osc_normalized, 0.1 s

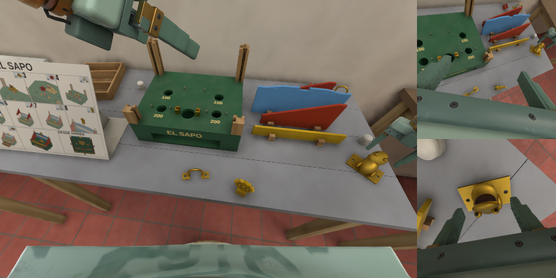R 406 -590 76, -13 16 -98, -78 -63 1, 75. L 393 71 446, 51 -53 -68, -63 -76 12, 110. Base. Head 0 54. Camera 116 0 571, 58 0 -81, 0 -100 0

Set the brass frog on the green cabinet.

[-0.001, 0.005, -0.051, 0.000, 0.000, 0.000, -0.36, 0.000, 0.000, 0.000, 0.000, 0.000, 0.000, -1.00, 0.000, 0.000, 0.000, 0.000, 0.000]
